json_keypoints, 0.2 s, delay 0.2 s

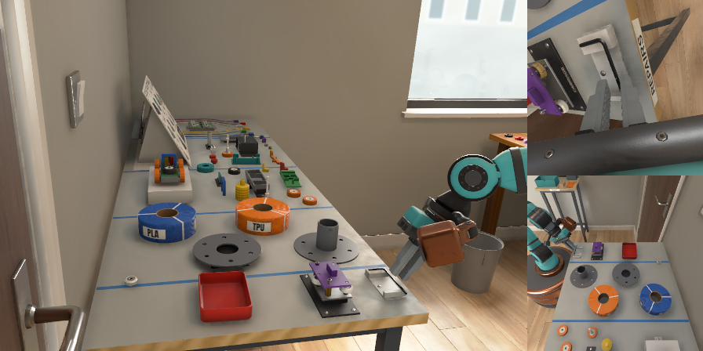R 455 -135 38, 49 0 -87, -87 1 -49, 13. Base. Camera 818 615 494, -11 -94 -32, -99 10 4
{"arm": {"points": [395.9, -134.9, 142.2, 469.5, -134.8, 46.0, 440.6, -134.5, 29.6]}, "base": [0.0, 0.0, 0.000]}

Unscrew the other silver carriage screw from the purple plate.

{"arm": {"points": [418.2, -111.8, 166.8, 475.2, -148.0, 66.2, 450.1, -131.6, 51.6]}}
